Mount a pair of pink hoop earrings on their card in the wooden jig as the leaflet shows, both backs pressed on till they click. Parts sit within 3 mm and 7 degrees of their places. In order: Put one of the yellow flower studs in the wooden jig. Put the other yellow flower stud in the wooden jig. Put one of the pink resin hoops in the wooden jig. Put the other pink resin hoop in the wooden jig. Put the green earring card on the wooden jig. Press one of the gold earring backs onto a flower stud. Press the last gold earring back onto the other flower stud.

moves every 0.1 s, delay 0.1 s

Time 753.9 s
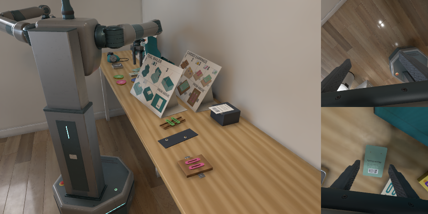C528 R446657743500600500570500429076e486566670 L277609718500600500599500486128e225553652

R501520499
R501516499
R501514498
R501510498
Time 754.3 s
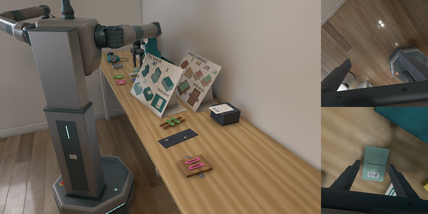C528 R446664743500600500570500429076e485570671 L277609718500600500599500486128e225553652

R501506499
hold
hold
hold
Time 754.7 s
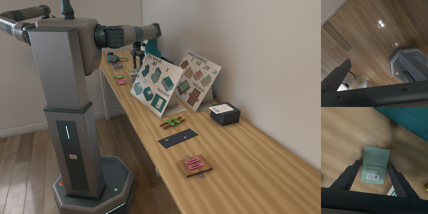C528 R446667743500600500570500429076e484572671 L277609718500600500599500486128e225553652

R500499498500500500485
hold
hold
R501499499
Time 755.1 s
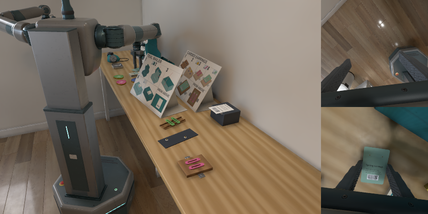C528 R446667743500600500570500429064e484572671 L277609718500600500599500486128e225553652

hold
R501499499500500500497
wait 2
R501498499
R501495498
R501488499500500501500
R501482498
R501478499
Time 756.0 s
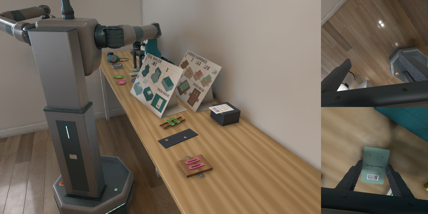C528 R446666743500600500570500429064e485572671 L277609718500600500599500486128e225553652

R500480498
R500486499
R500492499
hold
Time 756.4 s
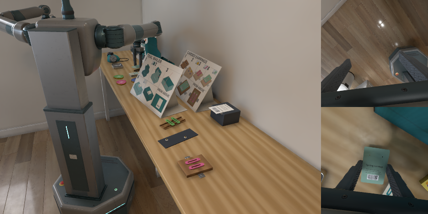C528 R446660743499600500570500429064e486568670 L277609718500600500599500486128e225553652

hold
hold
R505489492500498500500
R510477484500497500500
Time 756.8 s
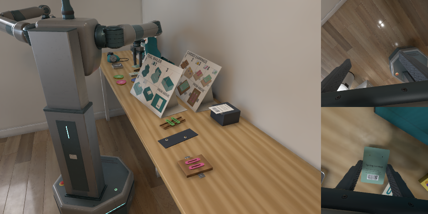C528 R446659743499600500570500429064e486568670 L277609718500600500599500486128e225553652

R516463475500495500500e525474484 Le502499503
R520454469500494500500
R523449466500493500500
R524447464499492500500
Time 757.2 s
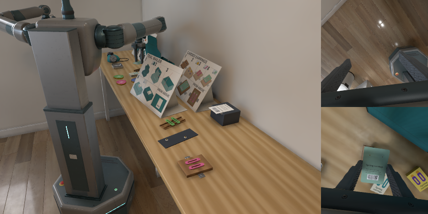C528 R451647735500600500574500433064e493561665 L277609718500600500599500486128e225553652

R525447462499492500500
R525448460499492500500
R526450459499492500500
R528452457499492500500
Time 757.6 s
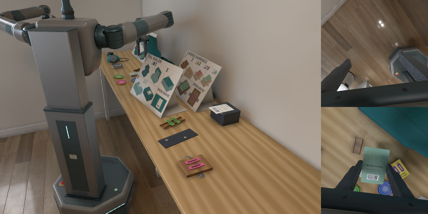C528 R459631724500600501580500440064e505551655 L277609718500600500599500486128e225553652

R529454455499492500500e530479461
R530455454499493501500e529481459
R530457453499493501500e528484457
R530458453499492500500e526488457
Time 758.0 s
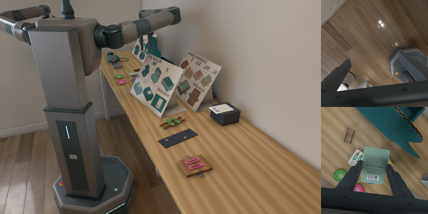C528 R468616710500600501585500447064e516544641 L277609718500600500599500486128e225552652

R530458453499492500500e524489456
R530458453499492500500
R529460454499493500500
R527462458499493500500
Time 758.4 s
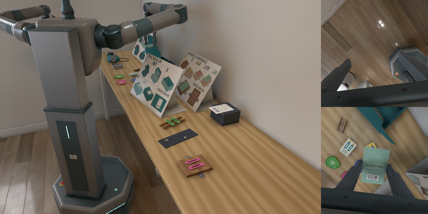C528 R478602695500600501589501454064e525540626 L277609718500600500599500486128e225553652

R522469465499494500500
R517477474
R510487484
R505493492499499500500
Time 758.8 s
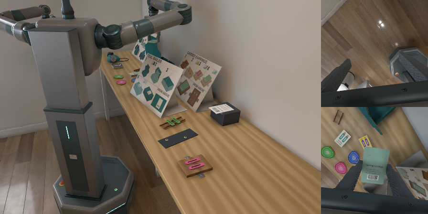C528 R485593684500600500592501460064e531539614 L277608718500600500599500486128e225553652

R501497497
hold
hold
hold
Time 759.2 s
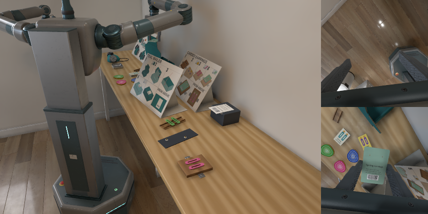C528 R486592683500600500592500460064e531539613 L277609718500600500599500486128e225553652

hold
hold
hold
R499500499
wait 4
B496498495
B488495486
B478491476
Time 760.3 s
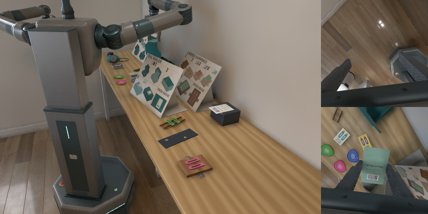C528 R486592683500600499592500460064e531539612 L278609719500600500599500485128e225553652

R503498494 B470487467
B462484458
B454481450
B448479443
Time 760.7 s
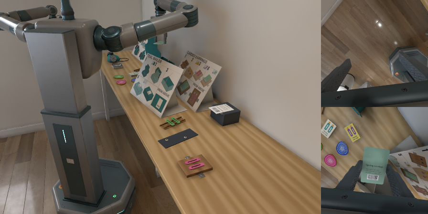C528 R499592659500600500588500452064e538539584 L295609714500600500597500476128e237553652

B443478437
B439477432
B435476429
B434475427
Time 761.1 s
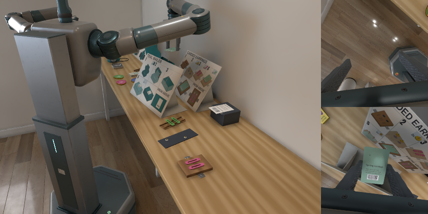C528 R519592609499600500577500437064e543539528 L328609700500600500591500459128e259553651

B434475426
B435475428
B437476431
B441477435
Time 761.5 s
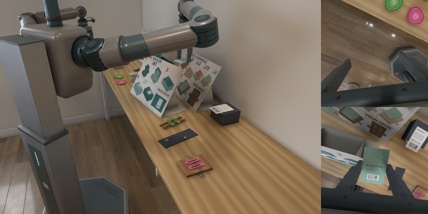C528 R529592547499600500562501422064e535539463 L363608676500600500580500440128e285553643

B446479440
B452481446
B459484454
R499499502499500500500 B467486463
